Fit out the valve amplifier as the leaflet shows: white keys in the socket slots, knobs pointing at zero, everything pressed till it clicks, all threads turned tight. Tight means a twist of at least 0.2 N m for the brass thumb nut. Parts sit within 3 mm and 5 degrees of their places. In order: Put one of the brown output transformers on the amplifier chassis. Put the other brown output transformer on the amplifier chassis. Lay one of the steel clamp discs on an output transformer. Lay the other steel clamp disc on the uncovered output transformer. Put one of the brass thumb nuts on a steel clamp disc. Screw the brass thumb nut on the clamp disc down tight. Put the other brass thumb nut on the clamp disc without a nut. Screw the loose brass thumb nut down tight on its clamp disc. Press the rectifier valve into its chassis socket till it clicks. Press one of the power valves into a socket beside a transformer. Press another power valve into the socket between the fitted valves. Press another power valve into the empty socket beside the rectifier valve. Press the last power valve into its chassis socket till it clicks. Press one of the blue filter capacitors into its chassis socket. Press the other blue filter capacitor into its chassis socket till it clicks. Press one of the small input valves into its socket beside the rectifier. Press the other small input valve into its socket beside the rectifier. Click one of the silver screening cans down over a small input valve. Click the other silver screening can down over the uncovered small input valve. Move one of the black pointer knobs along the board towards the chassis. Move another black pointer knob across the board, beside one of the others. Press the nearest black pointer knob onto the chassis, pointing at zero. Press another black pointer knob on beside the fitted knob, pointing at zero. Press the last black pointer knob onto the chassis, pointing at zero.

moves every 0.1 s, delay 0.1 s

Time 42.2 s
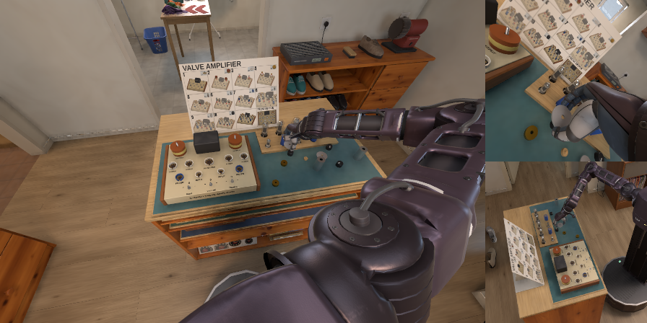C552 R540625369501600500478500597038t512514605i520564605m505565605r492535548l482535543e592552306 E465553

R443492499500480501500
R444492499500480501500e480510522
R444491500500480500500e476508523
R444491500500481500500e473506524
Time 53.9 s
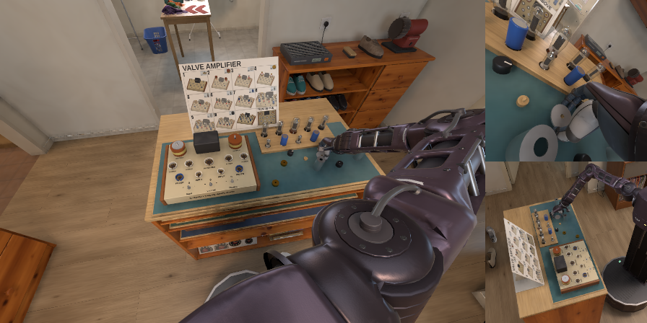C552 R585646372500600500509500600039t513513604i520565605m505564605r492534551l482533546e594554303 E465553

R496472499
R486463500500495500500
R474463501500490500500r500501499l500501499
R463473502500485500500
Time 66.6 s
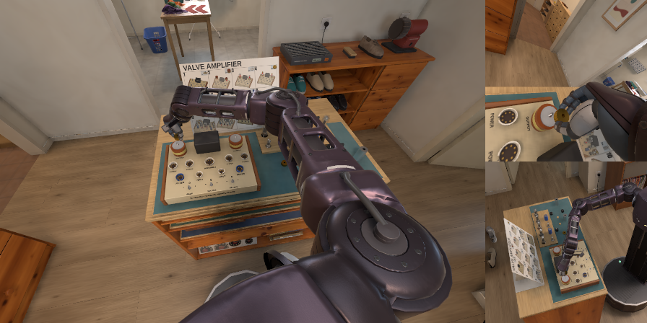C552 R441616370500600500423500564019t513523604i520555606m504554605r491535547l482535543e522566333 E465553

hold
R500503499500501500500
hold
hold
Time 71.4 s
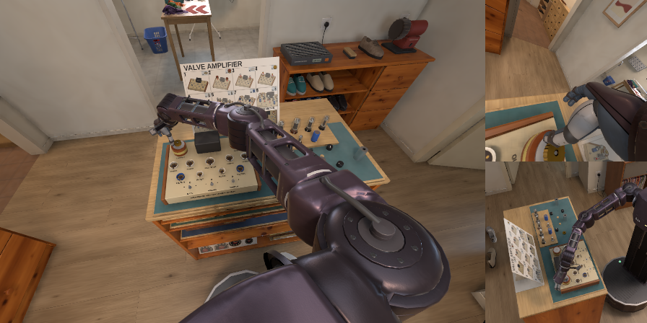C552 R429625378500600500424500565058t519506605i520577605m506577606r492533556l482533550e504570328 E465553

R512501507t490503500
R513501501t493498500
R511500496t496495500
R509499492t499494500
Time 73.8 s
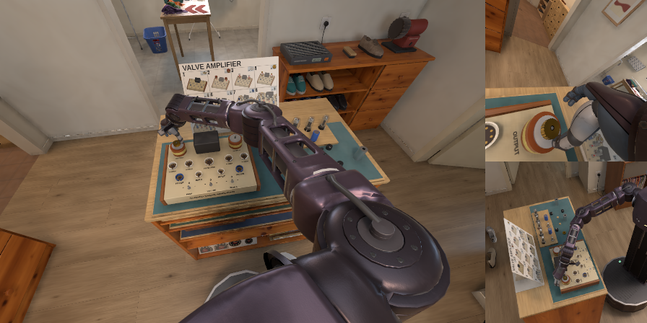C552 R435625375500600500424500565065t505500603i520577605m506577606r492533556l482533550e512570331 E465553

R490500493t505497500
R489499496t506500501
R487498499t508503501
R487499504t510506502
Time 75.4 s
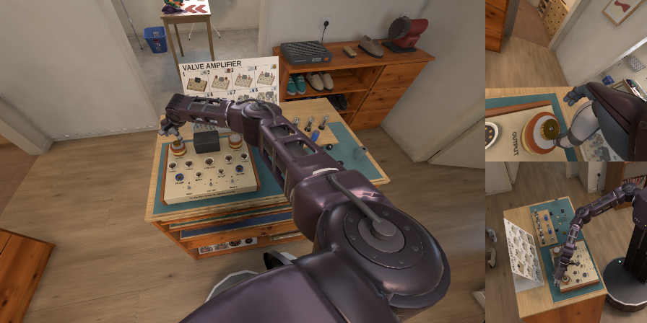C552 R435625375500600500424500565063t504502603i520577605m506577606r492533556l482533550e512569331 E465553

R490499491t507495501
R488499496t508500501
R487499500t509503501
R488499505t509508502
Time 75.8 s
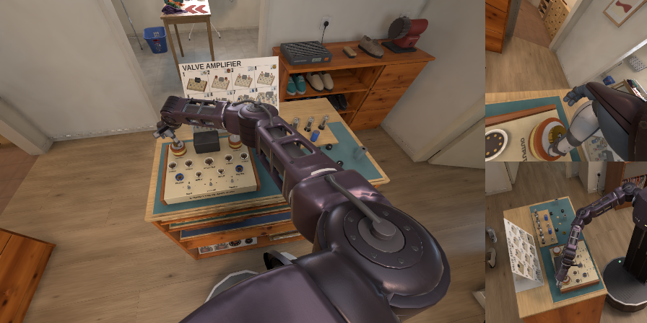C552 R431625374500600500424500565073t511492603i520577605m506577606r492533556l482533550e508570330 E465553

R491499509t505511502
R497499513t500512501
R502499513t496512501
R508499511t494510500
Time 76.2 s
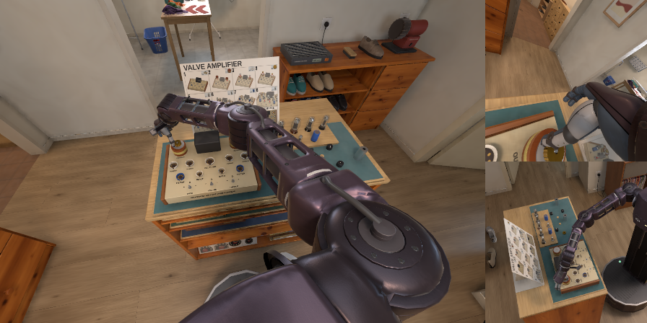C552 R430625377500600499424500565064t524500604i520577605m506577606r492533556l482533550e504569329 E465553

R511500509t490508500
R510500506t488503500
Rt488497500
R503500500t489493500
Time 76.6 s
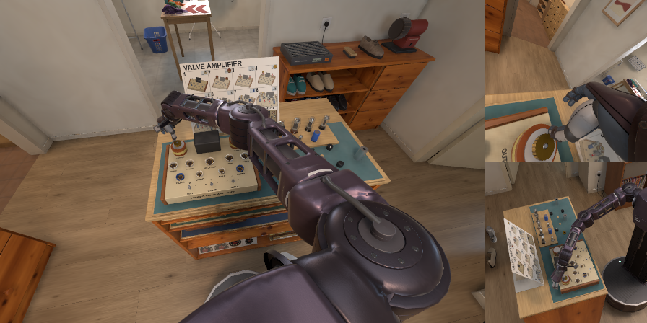C552 R432625379500600500424500565053t514512604i520577605m506577606r492533556l482533550e506569329 E465553

Rt492491500
Rt496492500
Rt500494500
R502499498t504497500
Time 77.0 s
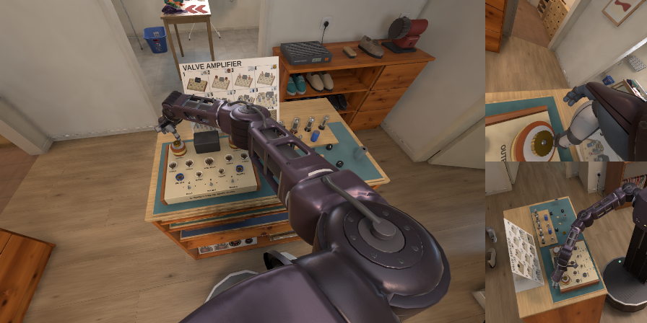C552 R432625379500600500424500565062t507503604i520577605m506577606r492533556l482533550e506569329 E465553

R507499497t506498500
R509499494t506498500
R508499490t506497500
R504500487t505496500
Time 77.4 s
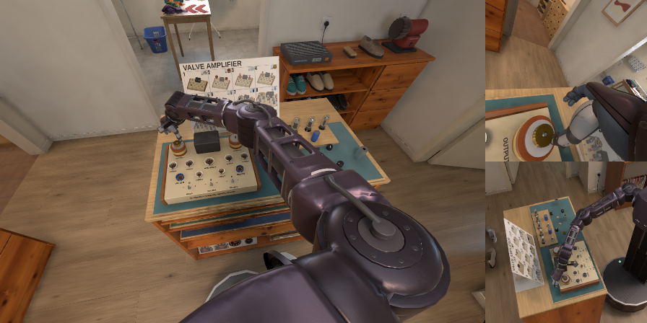C552 R435625378500600500424500565060t510505605i520577605m506577606r492533556l482533550e511570330 E465553

R500500486t506495499
R496499488
Rt507498500
Rt507501501
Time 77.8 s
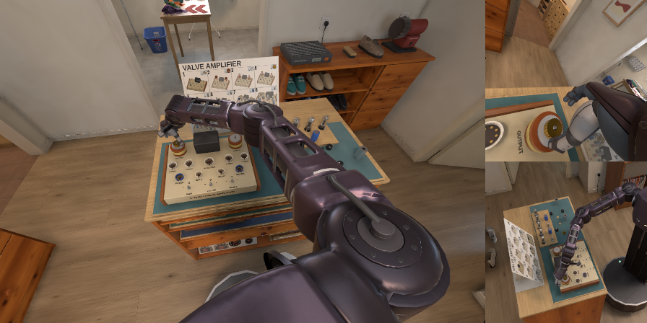C552 R435625374500600500424500565066t511498604i520577605m506577606r492533556l482533550e513570331 E465553

Rt506502501
Rt505504501
Rt504506501
R498499498t503507501
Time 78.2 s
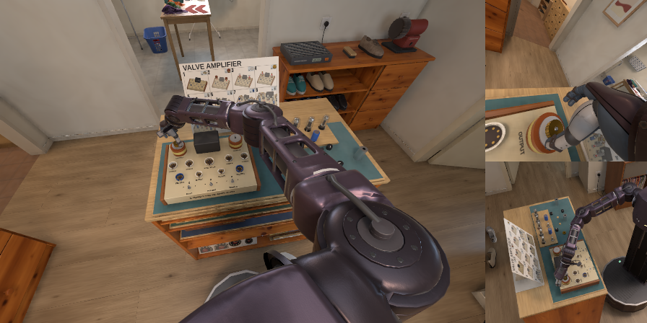C552 R435625374500600500424500565067t514497604i520577605m506577606r492533556l482533550e513570331 E465553

R494499496t503508501
R490499495t502508500
R487498498t502509500
R487498502t501510501
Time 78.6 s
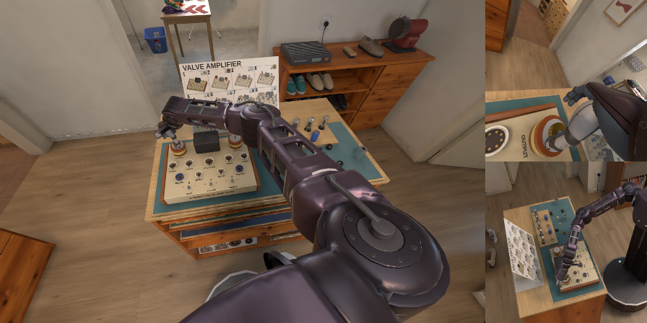C552 R432625373500600500424500565066t517498604i520577605m506577606r492533556l482533550e510570330 E465553

R489498507t499510501
R492499509t496509501
R496499507t494508500
Rt493505500
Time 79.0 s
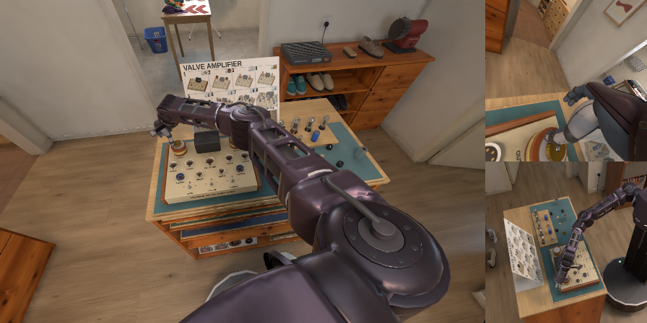C552 R429625376500600500424500565057t518507605i520577605m506577606r492533556l482533550e505570328 E465553

Rt493501500
Rt493498500
R501499500t493496499
Rt493494499
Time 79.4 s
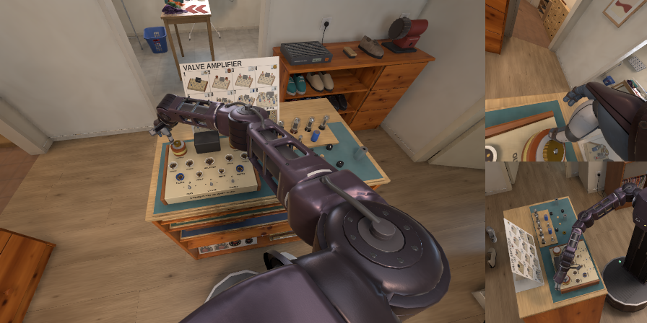C552 R429625376500600500424500565055t515510605i520577605m506577606r492533556l482533550e505570328 E465553

Rt493493499
Rt493491499
Rt493490499
Rt492489499
Rt492488498
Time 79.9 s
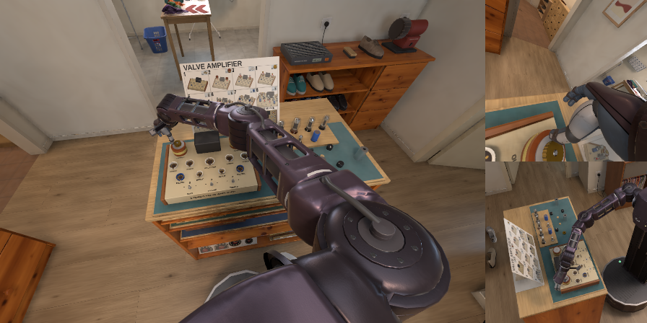C552 R429625376500600500424500565056t514508605i520577605m506577606r492533556l482533550e505570328 E465553

R504499502t492487498
R506499506t492486498
R509499508t492485498
R512499507t491484497
R515499503t492484497
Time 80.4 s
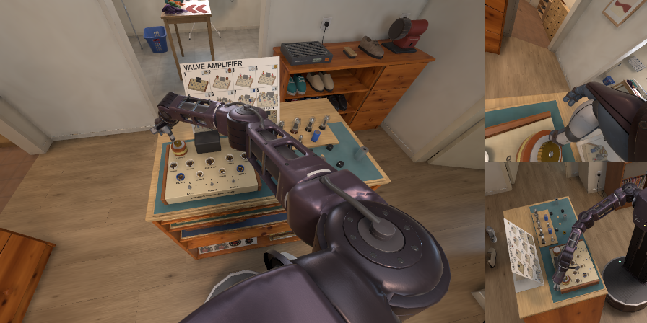C552 R430625378500600500424500565057t513507605i520577605m506577606r492533556l482533550e506570328 E465553

R515500498t494482496e515498505
R511499496t500485497
Rt505502501
Rt506509502
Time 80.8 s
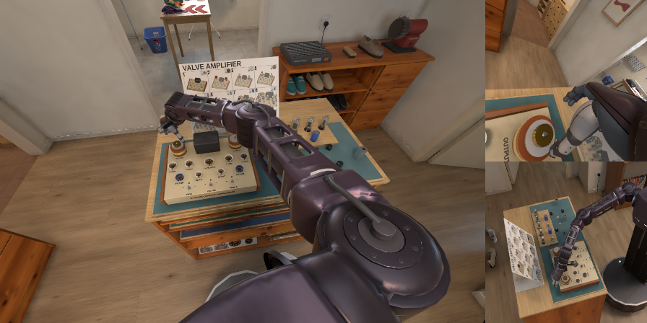C552 R434625379500600500424500565074t506490602i520577605m506577606r492533556l482533550e509569330 E465553

Rt506511502
hold
R500499498t503505501
Rt503504501
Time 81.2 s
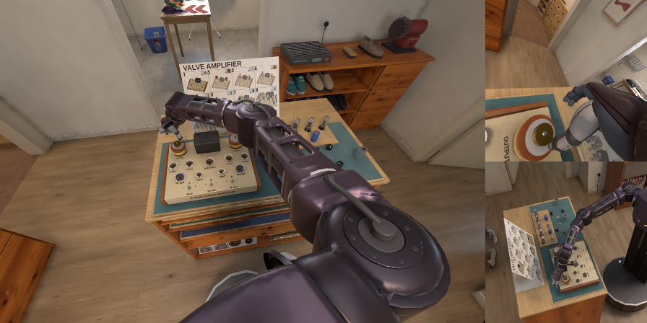C552 R434625379500600500424500565065t510500604i520577605m506577606r492533556l482533550e509569330 E465553

R500499495t504504501
R502499491t504505501
R502499488t505504501
R499499486t507502500
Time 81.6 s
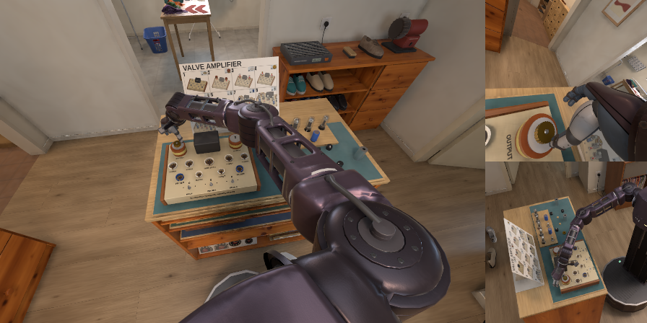C552 R435625377500600500424500565060t509504604i520577605m506577606r492533556l482533550e512569330 E465553

R494500487t508500500
R489500489t510500500
R489499492t511502501
Rt513505501
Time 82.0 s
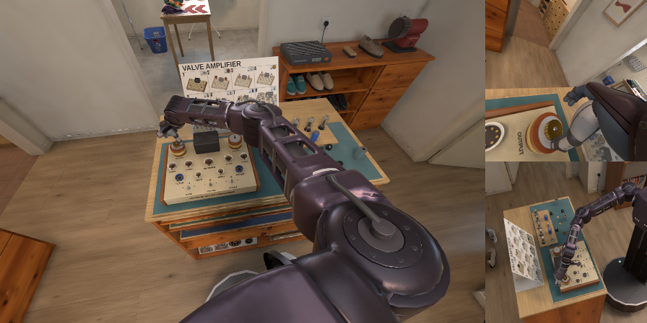C552 R434625374500600500424500565066t506498603i520577605m506577606r492533556l482533550e511570330 E465553

Rt514507501
Rt513510501
Rt513511501
R499498498t507512501
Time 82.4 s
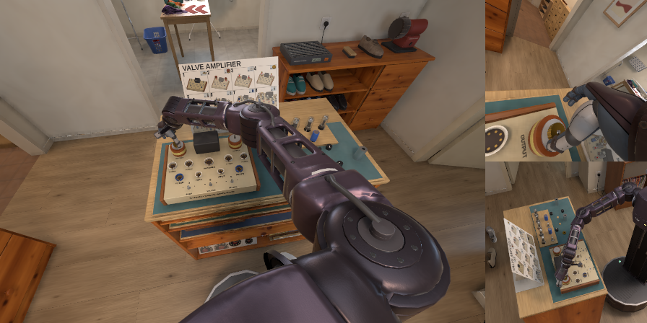C552 R432625373500600500424500564066t519499604i520577605m506577606r492533556l482533550e510570330 E465553

R508493498t501508500
R514488497500499500500t494509500i500491500m500492500
R512486496500494500500t490510500i500487500m500488500
R507489496500489500500t491504500i500487500m500488500
